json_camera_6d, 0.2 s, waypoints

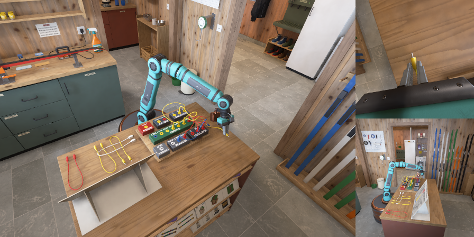R 331 98 1297, 13 91 40, -88 29 -38, 12. Base. Camera 979, 4 -74 -67
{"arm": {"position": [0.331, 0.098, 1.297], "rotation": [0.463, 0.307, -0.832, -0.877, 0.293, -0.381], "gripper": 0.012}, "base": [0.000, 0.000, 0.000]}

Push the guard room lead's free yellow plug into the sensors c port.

{"arm": {"position": [0.332, 0.088, 1.289], "rotation": [0.463, 0.306, -0.832, -0.878, 0.292, -0.380], "gripper": 0.000}, "base": [0.000, 0.000, 0.000]}
